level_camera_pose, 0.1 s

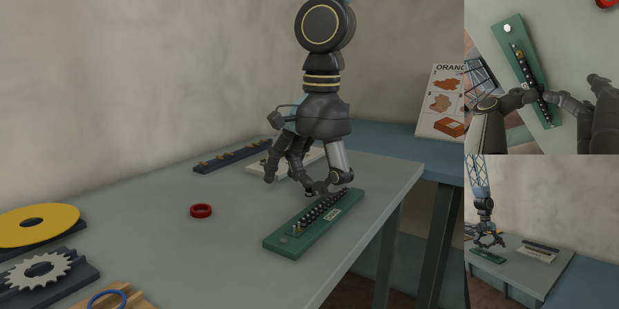R 144 242 566, -1 100 2, -46 -2 89, 6, tips 0 -18 158, 30 94 176, 0 12 160, -30 96 176. Camera 1159, 0 30 95, 100 0 0
R536561391499600502454498589006t500500500i500500500m500500500r500500500

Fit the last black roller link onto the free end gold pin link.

R531561381499600500430499572000t500506497m500493495r500498501
